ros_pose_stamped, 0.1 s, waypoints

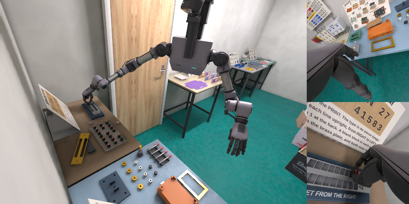R 366 -765 75, 1 1 -100, 71 -70 0, 4, tips 15 34 124, 22 59 125, 5 45 63, -12 42 56, -28 39 51. L 487 386 198, 0 0 -100, -100 0 0, 96, tips 15 12 123, 26 -105 124, 5 -106 125, -16 -106 122, -40 -102 103. Base. Camera 1214 162 795, -81 -29 -51, -38 92 8
right_pose: {position: {x: 0.3659, y: -0.7649, z: 0.0752}, orientation: {x: -0.923, y: -0.384, z: -0.006, w: 0.000}}
right_gripper: {position: 0.0035}
right_thumb: {thumb_x: 0.0145, thumb_y: 0.0336, thumb_z: 0.1236}
right_index: {index_x: 0.0215, index_y: 0.0592, index_z: 0.1247}
right_middle: {middle_x: 0.0050, middle_y: 0.0450, middle_z: 0.0626}
right_ring: {ring_x: -0.0117, ring_y: 0.0422, ring_z: 0.0563}
right_little: {little_x: -0.0276, little_y: 0.0394, little_z: 0.0512}
left_pose: {position: {x: 0.4869, y: 0.3859, z: 0.1982}, orientation: {x: -0.707, y: 0.707, z: 0.000, w: 0.000}}
left_gripper: {position: 0.0960}
left_thumb: {thumb_x: 0.0150, thumb_y: 0.0120, thumb_z: 0.1231}
left_index: {index_x: 0.0259, index_y: -0.1054, index_z: 0.1244}
left_middle: {middle_x: 0.0050, middle_y: -0.1062, middle_z: 0.1253}
left_ring: {ring_x: -0.0161, ring_y: -0.1063, ring_z: 0.1217}
left_little: {little_x: -0.0397, little_y: -0.1020, little_z: 0.1032}
base: {forward: 0.0000, left: 0.0000, turn_left: 0.000}

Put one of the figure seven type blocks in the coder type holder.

right_pose: {position: {x: 0.3676, y: -0.7685, z: 0.0746}, orientation: {x: -0.926, y: -0.378, z: -0.005, w: -0.007}}
right_gripper: {position: 0.0000}
right_thumb: {thumb_x: 0.0161, thumb_y: 0.0409, thumb_z: 0.1216}
right_index: {index_x: 0.0211, index_y: 0.0522, index_z: 0.1225}
right_middle: {middle_x: 0.0050, middle_y: 0.0450, middle_z: 0.0625}
right_ring: {ring_x: -0.0116, ring_y: 0.0422, ring_z: 0.0563}
right_little: {little_x: -0.0271, little_y: 0.0386, little_z: 0.0518}
left_pose: {position: {x: 0.4868, y: 0.3860, z: 0.1984}, orientation: {x: -0.707, y: 0.707, z: -0.001, w: 0.000}}
base: {forward: -0.0007, left: 0.0000, turn_left: 0.001}
